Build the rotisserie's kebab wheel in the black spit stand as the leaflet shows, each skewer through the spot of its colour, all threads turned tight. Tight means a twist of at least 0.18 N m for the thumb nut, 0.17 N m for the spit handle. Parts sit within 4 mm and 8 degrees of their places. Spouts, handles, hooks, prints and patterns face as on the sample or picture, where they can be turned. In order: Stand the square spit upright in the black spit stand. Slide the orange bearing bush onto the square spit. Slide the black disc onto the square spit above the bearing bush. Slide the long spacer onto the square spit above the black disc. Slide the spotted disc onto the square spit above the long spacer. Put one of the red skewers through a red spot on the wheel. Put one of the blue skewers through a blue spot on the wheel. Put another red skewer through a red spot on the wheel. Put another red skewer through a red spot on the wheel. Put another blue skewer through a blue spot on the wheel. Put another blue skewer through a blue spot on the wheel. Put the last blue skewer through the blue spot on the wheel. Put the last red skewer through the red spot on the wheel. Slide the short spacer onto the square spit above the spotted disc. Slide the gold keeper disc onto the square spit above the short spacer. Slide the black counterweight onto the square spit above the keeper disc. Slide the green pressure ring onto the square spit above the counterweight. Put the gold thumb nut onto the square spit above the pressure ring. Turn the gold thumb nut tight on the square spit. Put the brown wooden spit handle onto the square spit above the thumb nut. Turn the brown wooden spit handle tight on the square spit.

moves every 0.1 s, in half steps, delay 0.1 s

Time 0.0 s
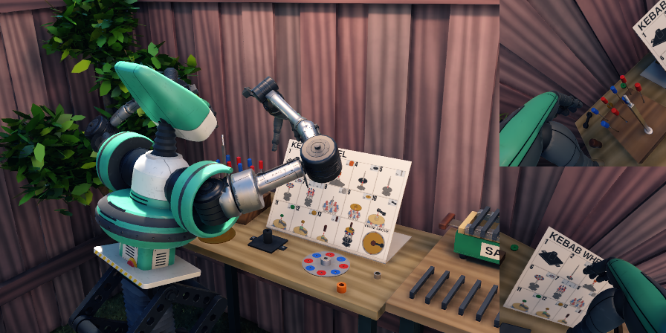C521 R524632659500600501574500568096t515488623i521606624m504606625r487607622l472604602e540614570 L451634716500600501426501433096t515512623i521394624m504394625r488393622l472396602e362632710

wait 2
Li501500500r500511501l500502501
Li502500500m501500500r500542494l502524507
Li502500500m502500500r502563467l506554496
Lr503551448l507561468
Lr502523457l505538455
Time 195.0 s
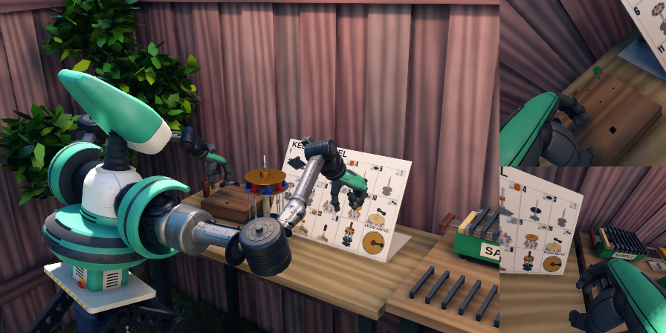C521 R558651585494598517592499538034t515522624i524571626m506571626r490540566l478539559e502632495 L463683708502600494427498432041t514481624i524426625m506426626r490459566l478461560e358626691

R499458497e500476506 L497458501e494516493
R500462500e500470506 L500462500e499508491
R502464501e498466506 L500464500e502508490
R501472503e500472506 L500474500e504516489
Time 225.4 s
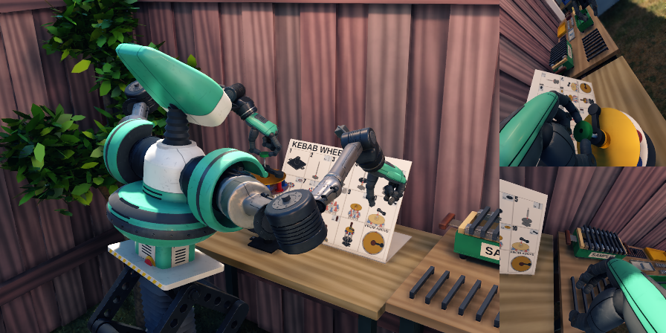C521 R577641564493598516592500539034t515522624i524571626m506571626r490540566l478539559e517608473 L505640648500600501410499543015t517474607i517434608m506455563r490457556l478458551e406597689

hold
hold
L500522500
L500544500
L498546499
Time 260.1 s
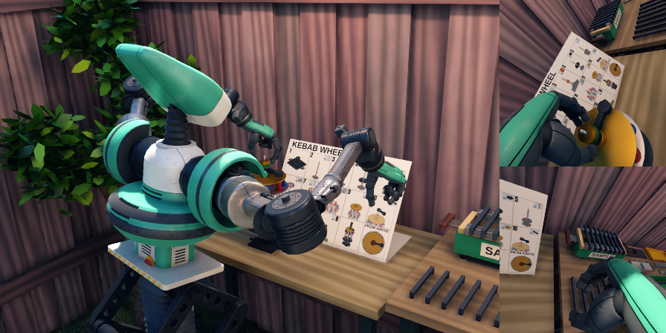C521 R577641564493598516592500539034t515522624i524571626m506571626r490540566l478539559e517608473 L504642648500600499405500468036t515479625i524428625m506427625r490460563l479461558e408588685

L502498501502388501500r500500502l500500502
L500498500502388501500r500500502e596436447
L500498500502388501500r500500502
L500500500501388503500e595458438
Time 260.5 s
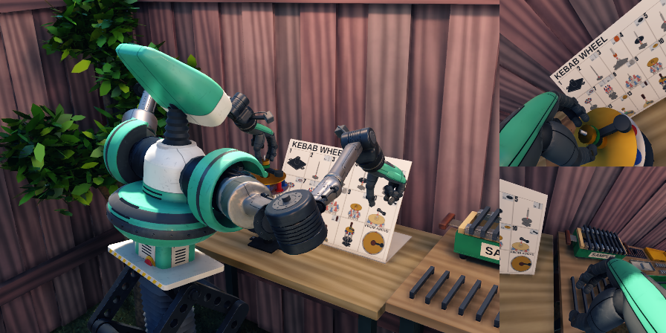C521 R577641564493598516592500539034t515522624i524571626m506571626r490540566l478539559e517608473 L505642648501600500456501410036t515479625i523428625m506428625r490460565l479461559e425576676

L498502499499388504500
L499500497499388502500e580476437
L499500497499388502500e568476434
L499498497499390502500
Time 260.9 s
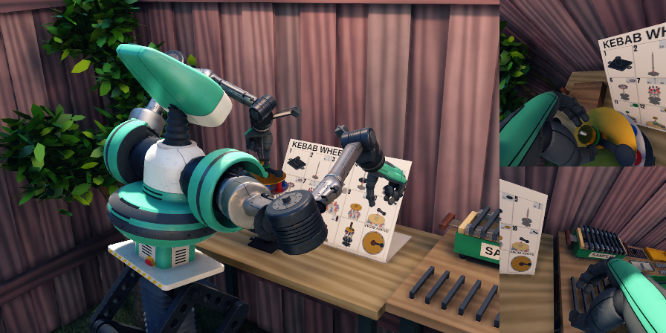C521 R577641564493598516592500539034t515522624i524571626m506571626r490540566l478539559e517608473 L504642649501600500534500406036t515479625i523428625m506428625r490460566l479461560e442570663

L499500497499390502500
L500502500499398502500e541512477
L499502502499412502500e526476439
L499498502500440500500e512462430
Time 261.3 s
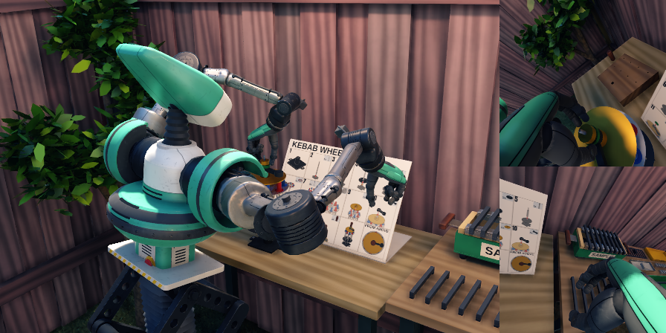C521 R577641564493598516592500539034t515522624i524571626m506571626r490540566l478539559e517608473 L504642649499600500588501453036t515479625i523428625m506428625r490460566l479461560e450570655

L499494497501472498500
L499498497
hold
hold
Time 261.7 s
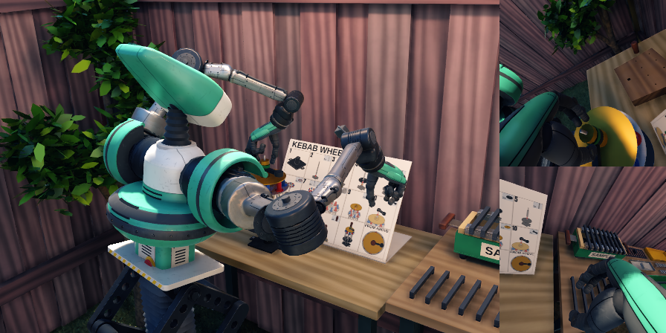C521 R577641564493598516592500539034t515522624i524571626m506571626r490540566l478539559e517608473 L504642649500600501593500464036t515479625i523428625m506428625r490460566l479461560e451567650

hold
L499498497500504500500t500496500i500502501m500503501
L499498497500508500500t500494500i500504501m500504501
L500498500500518500500i500504500m500505500
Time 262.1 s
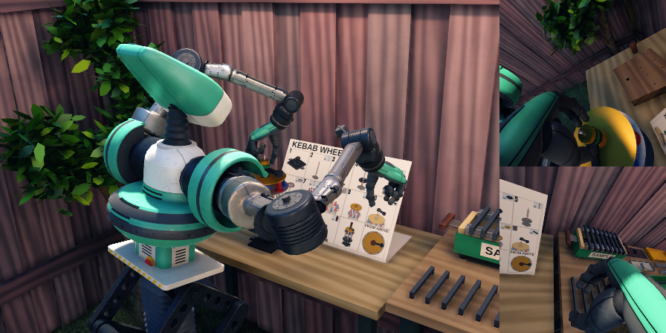C521 R577641564493598516592500539034t515522624i524571626m506571626r490540566l478539559e517608473 L504642649500600501592500462030t515476625i524430626m506430626r490460566l479461560e451567650

L499500502500532500500t500495500i500507500m500506500
L499500502500562500500t499495500i500506500m500506500
L500500500500590500500t499500500i500506500m500501500e467490524
L498500499500606500500t500496499i500502499m500502499e456496541
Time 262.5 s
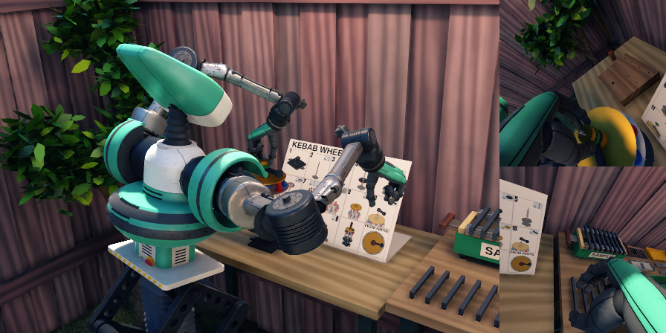C521 R577641564493598516592500539034t515522624i524571626m506571626r490540566l478539559e517608473 L504642649500600500569500428023t515474625i524436626m506435626r490460566l479461560e446566652

L498500499500608500500t500489497i499504498m500505497r500499499l500499499e448508557
L500500500500608500500t501482495i499507498m500508497r500500497l501500497
L502500501501608498500t501481494i499509497m500509496l501500497
L500498500501608498500m500509497r500500497l501500497
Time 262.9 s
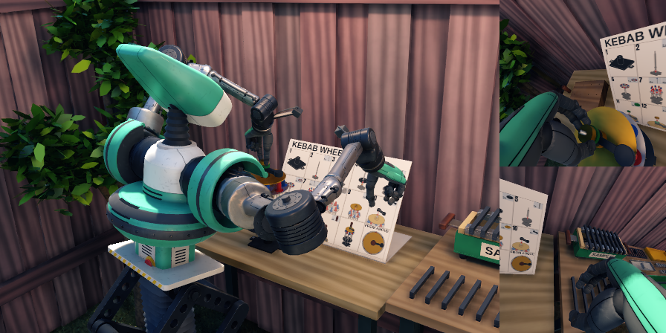C521 R577641564493598516592500539034t515522624i524571626m506571626r490540566l478539559e517608473 L505642649500600500498500400021t516472624i524436625m506435625r490460563l479461557e434567664

L498498499500608500500r500500497l501500497e415524559
L498498499500608500500r500500497
L500500500500608500500r500500497l500500498e410550562
L500500500500606500500
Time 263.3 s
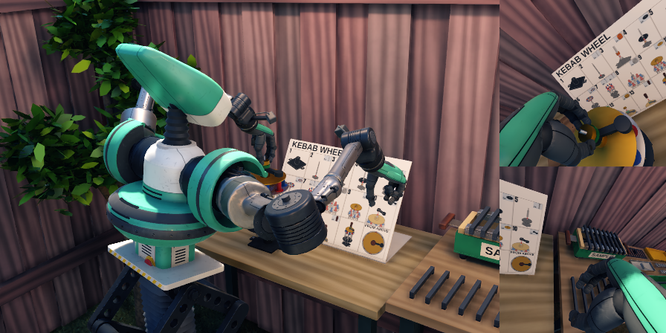C521 R577641564493598516592500539034t515522624i524571626m506571626r490540566l478539559e517608473 L504642648500600500428500431021t516471624i524436625m506435625r490460560l479461554e416575676

L499500502498606499500t500483495r500499497l500499498
L499500502498604499500e437570540
L499500502498600499500
L500498500498598499500r499499499l500499499e484570530
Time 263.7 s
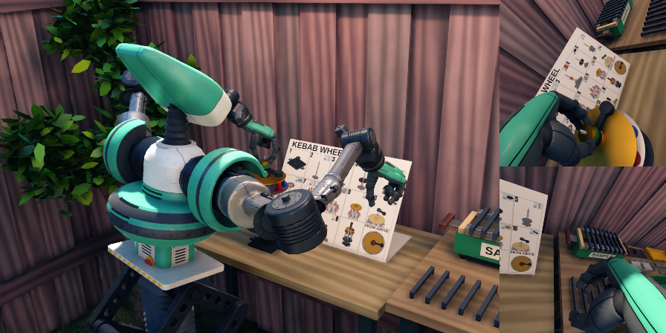C521 R577641564493598516592500539034t515522624i524571626m506571626r490540566l478539559e517608473 L504642648500600501400500498021t516471624i524436625m506435625r491459557l479460552e404588685

L500500500498598499500e509584533
L499500502498602499500
L499500502500606500500r500498499l500499499
L500500500500608500500
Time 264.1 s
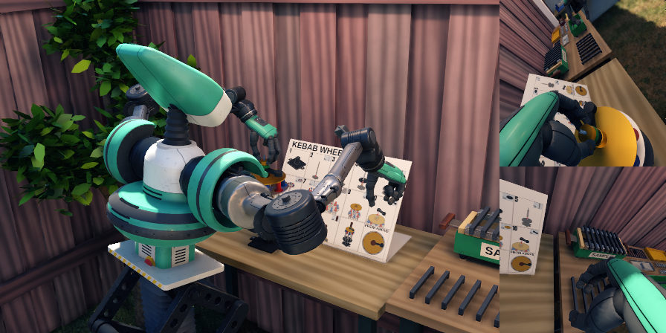C521 R577641564493598516592500539034t515522624i524571626m506571626r490540566l478539559e517608473 L504642648500600500424500564021t516471624i524436625m506435625r490458557l478459551e408602690

L501500498500610500500
L500500500498602499500e583516496
L500500500500588500500
L498500499500560500500
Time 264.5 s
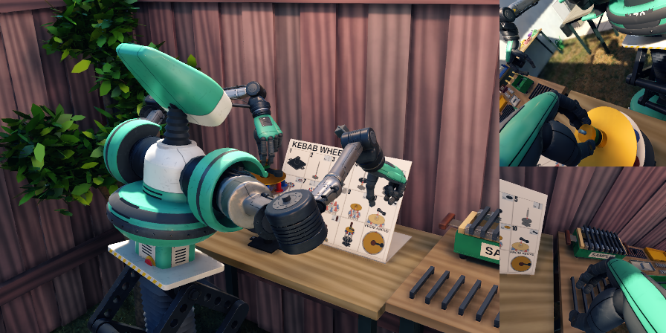C521 R577641564493598516592500539034t515522624i524571626m506571626r490540566l478539559e517608473 L504642648500600500484500599021t516471624i524436625m506435625r490457556l478458551e424607690

L499500497500528500500
hold
hold
hold
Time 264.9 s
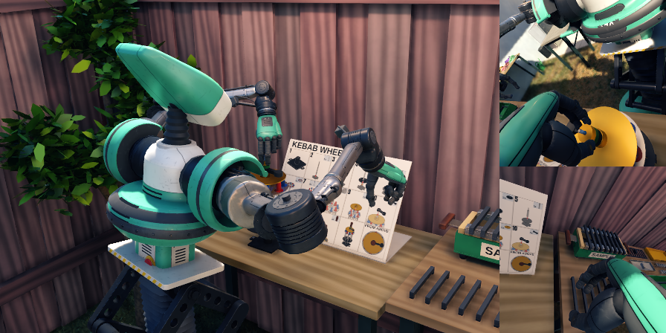C521 R577641564493598516592500539034t515522624i524571626m506571626r490540566l478539559e517608473 L504642648500600500497500600021t516471624i524436625m506435625r490457556l478458551e428607689

L500498500500492500500t500489497i499505499m500506498
L500498500500480500500t500497500i500501500m500501500
L500498500502446501500t500501500i500499500m500499500e452488507
L500500500502412501500t500501500i500499500m500499500
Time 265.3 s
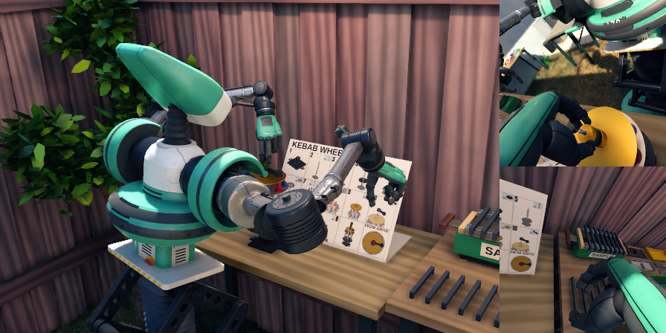C521 R577641564493598516592500539034t515522624i524571626m506571626r490540566l478539559e517608473 L505642648500600500479499598023t515473625i525435625m506435626r490457556l478458551e423606690

L497500501500392500500t500501500i500498500m500498500
L498498499499390497500t501502500i500497500m500497500e413472497
L500498500499394497500t500505500i499494500m500494500r500501502l500501501
L501498498500398500500m500495500r500503503l501503503
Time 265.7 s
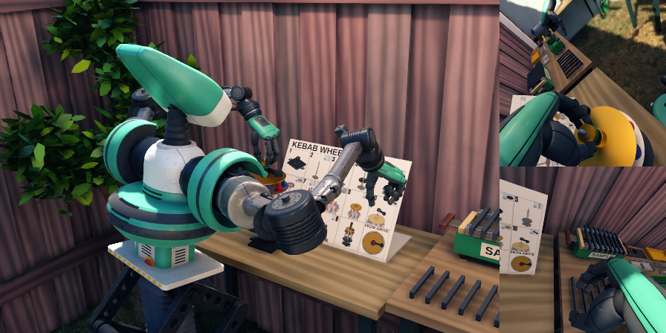C521 R577641564493598516592500539034t515522624i524571626m506571626r490540566l478539559e517608473 L504642648500600500417500556030t516476625i524432625m506431626r490457556l478458551e407601690

L501498498500398500500m500497500r500502506l501502505
L501498498500398500500t500501500r500501504
L500500500500396500500l500500502e519442479
L502500501500392500500r500500502l500500503
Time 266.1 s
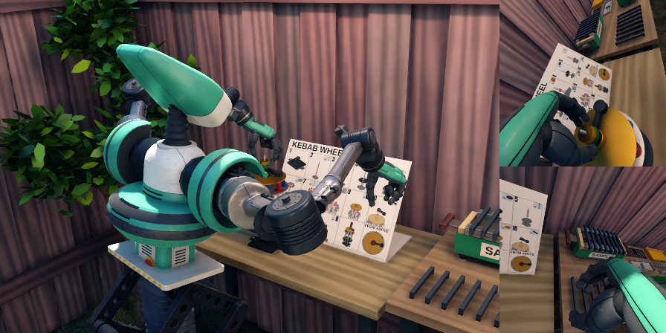C521 R577641564493598516592500539034t515522624i524571626m506571626r490540566l478539559e517608473 L504642648500600500401500487036t515479625i524428626m506428626r490459562l479461556e405592687

L502498501500390500500e568428464
L502500501502388501500r500500502l500500503
L502500501502388501500r500500502e596434445
L500500500501388503500r500500502
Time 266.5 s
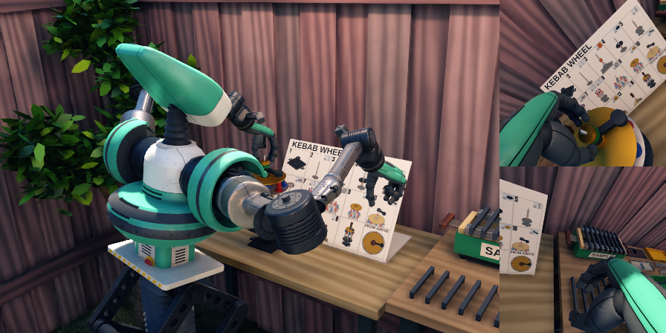C521 R577641564493598516592500539034t515522624i524571626m506571626r490540566l478539559e517608473 L505642648501600500439500421036t515479625i524428626m506428626r490460564l478461559e421578678

L500498500501388503500r500500502e597460439
L498500499501388503500
L498500499501388503500e580476437
L498500499499388502500e568476434
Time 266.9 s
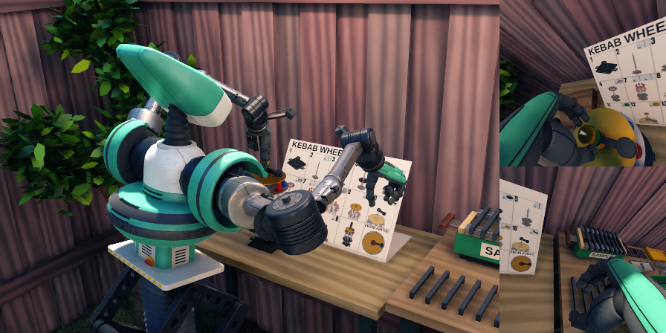C521 R577641564493598516592500539034t515522624i524571626m506571626r490540566l478539559e517608473 L504642649501600501514500401036t515479625i524428626m506428626r490460566l478461559e438572667

L499498497499388502500
L499500497499390502500e553508467
L500502500499398502500e541512477
L499500502499412502500e524478443
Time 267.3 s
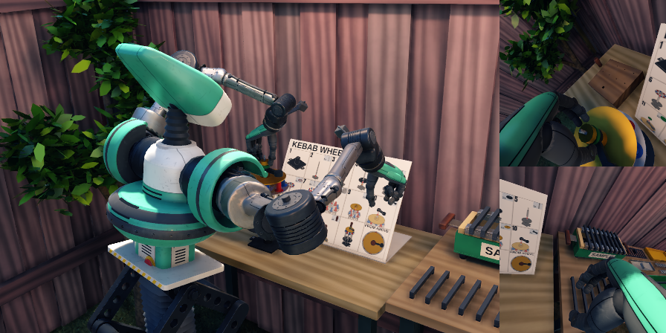C521 R577641564493598516592500539034t515522624i524571626m506571626r490540566l478539559e517608473 L504642649500600501580500440036t515479625i524428626m506428626r490460566l478461559e449572658

L497500501500440500500e513464432
L501494498501472498500
L499498497
hold
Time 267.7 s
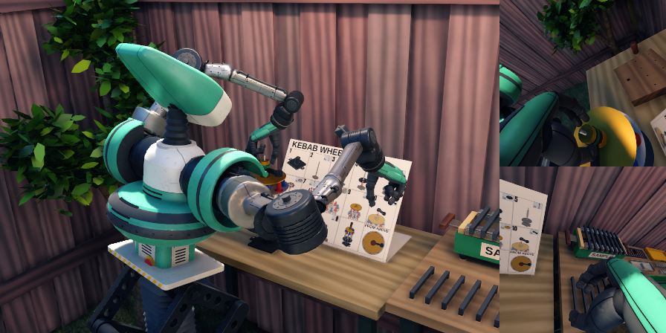C521 R577641564493598516592500539034t515522624i524571626m506571626r490540566l478539559e517608473 L504642648500600501593500465036t515479625i524428626m506428626r490460566l478461559e451567650

hold
hold
L501498498500504500500t500496500i500504500m500504500
L501498498500508500500t500494500i500505500m500506500
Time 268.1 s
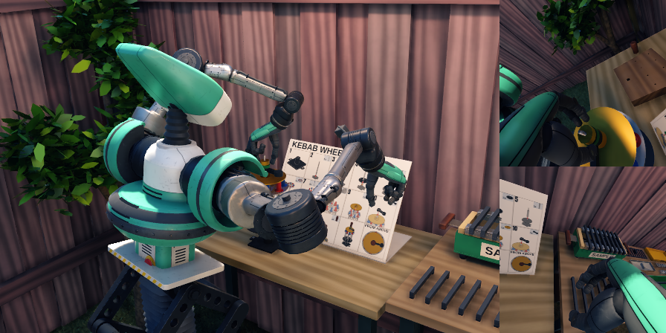C521 R577641564493598516592500539034t515522624i524571626m506571626r490540566l478539559e517608473 L504642649500600501593500463034t515478625i524429626m506429626r490460566l478461559e451567650

L500498500500518500500i500505500m500506500
L499498502500534500500t500495500i500506500m500506500
L499500502500564500500t500495500i500506500m500506500
L500500500500594500500t499500500i500506500m500501500e464492527
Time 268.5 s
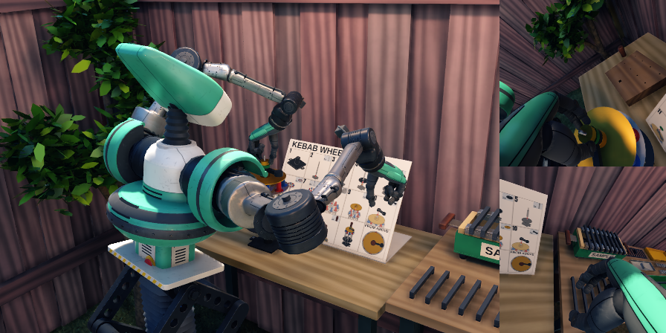C521 R577641564493598516592500539034t515522624i524571626m506571626r490540566l478539559e517608473 L504642649500600500580500441023t516473625i524436626m506435626r490460566l478461559e449566650

L498500499500610500500t499497499i500501500m500502499
L498500499500614500500t501484495i499506497m500508496r500500499l501500499e443508559
L500500500500614500500t502471490i498511496m500514494r500500497l501500497
L500500500500614500500t503465485i497517494m499517492
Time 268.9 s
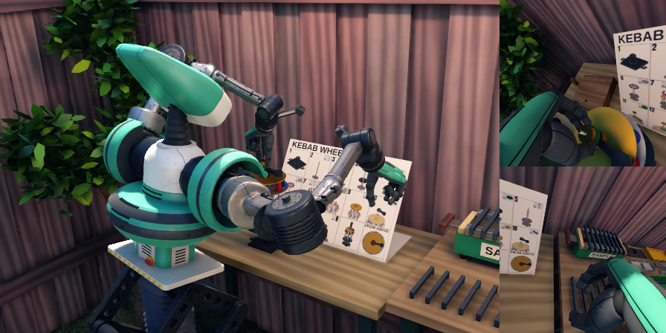C521 R577641564493598516592500539034t515522624i524571626m506571626r490540566l478539559e517608473 L504642649499600500512500401020t516472624i524437625m506436625r490460565l479461558e437567661

L498498499501614498500m499517492r500500497e412516560
L498498499499614497500r500500497l501500498
L498498499498614499500t502467486l501499498e403548568
L499500502500612500500r500500497l500500498
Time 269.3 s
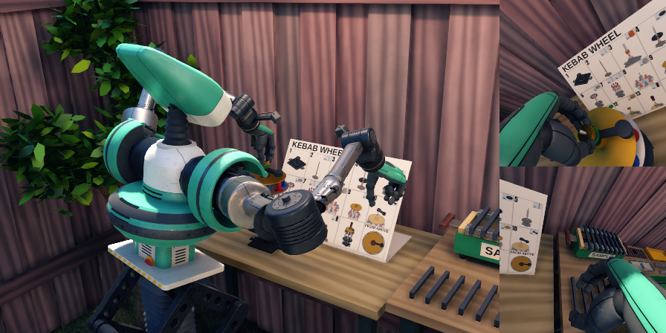C521 R577641564493598516592500539034t515522624i524571626m506571626r490540566l478539559e517608473 L504642648500600500436500424019t517471624i524437626m506436625r490460561l479460555e419573675

L499500502500610500500m499518492r500500497l500500498e414570555
L499500502498608499500
L499500502498606499500r500499498l500499498
L499500502498602499500
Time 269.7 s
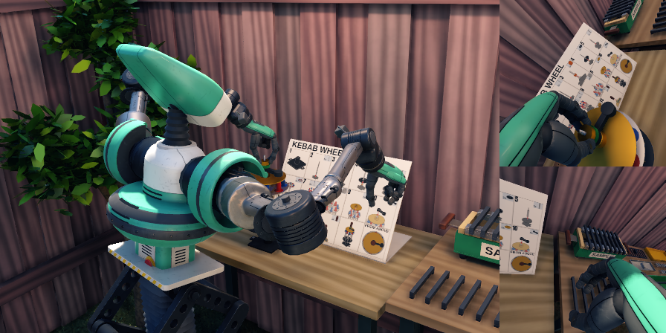C521 R577641564493598516592500539034t515522624i524571626m506571626r490540566l478539559e517608473 L504642647500600501400500491019t517471624i523437625m505436625r491460558l479460553e404588685

L501500503497600501500e499584536
L501500503497602501500t501467486m501517492r499499499l500499499e528592534
L499500502497604501500
L499500502497610501500
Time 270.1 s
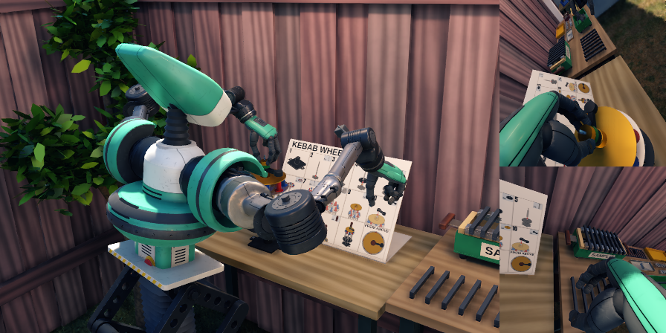C521 R577641564493598516592500539034t515522624i524571626m506571626r490540566l478539559e517608473 L504642648501600502420500560019t516471624i524437625m507436625r490458557l478459551e408604691

L500500500497608503500r500499499
L500500500497594503500e574518498
L500500500497578501500
L500500500497566501500
